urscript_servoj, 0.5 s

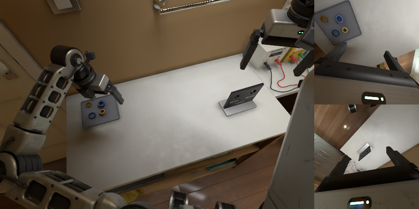R joints 146 1 -123 60 -29 99 -134, 429 -12 386, 0 0 -100, 0 100 0, 110. L joints 97 85 -79 95 -78 100 10, 387 451 183, 10 -18 -98, -5 -98 18, 110. Torso joints 298. Base. Camera 84 174 690, 52 15 -84, 22 -98 -4
servoj([2.5436, 0.0116, -2.1538, 1.0397, -0.5025, 1.7281, -2.3334]) # right
rq_move(0) # right
servoj([1.6917, 1.4876, -1.3873, 1.6592, -1.3698, 1.7421, 0.1715]) # left
rq_move(0) # left
set_torso([0.298])
set_base([0.000, 0.000, 0.0000])

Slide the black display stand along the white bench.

servoj([2.5441, 0.0105, -2.1536, 1.0356, -0.5019, 1.7317, -2.3342]) # right
servoj([1.8437, 1.4618, -1.5465, 1.6236, -1.5154, 1.8583, 0.1672]) # left
set_torso([0.297])
